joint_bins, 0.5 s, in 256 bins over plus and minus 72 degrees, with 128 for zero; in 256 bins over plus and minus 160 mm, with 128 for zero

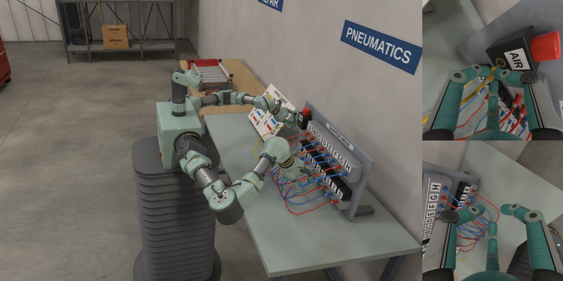R joints 143 85 -117 124 -124 95 10, 450 -432 328, 61 0 -79, -79 0 -61, 32, tips 0 -24 146, 21 12 147, -20 12 147. L joints 82 34 -74 98 65 -91 -90, 705 167 257, 80 0 -59, 59 0 80, 9, tips 0 10 142, 13 -5 144, -13 -6 144. Torso joints 402. Base. Camera -150 -1290 1112, 21 83 -52, 97 -23 4

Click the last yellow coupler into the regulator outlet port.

128 128 128 128 128 128 128 56 128 128 128 128 128 128 128 128 128 128 126 128 123 127 131 125 0 129 129 128 128 127 128 128 128 128 128 128 128 128
